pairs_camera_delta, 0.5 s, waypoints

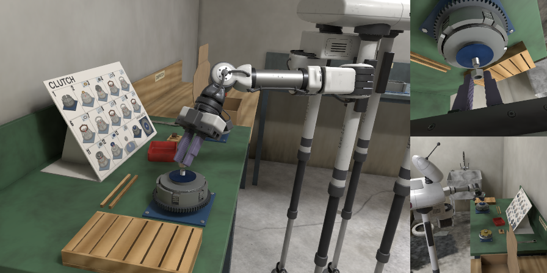R -52 53 803, -42 89 -17, 78 26 -57, 18. Base. Camera 424, 6 -94 -35

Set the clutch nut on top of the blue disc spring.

position x=+0 y=+12 z=+6 grip=-18 | base forward=+0 left=+0 turn_left=+0.0
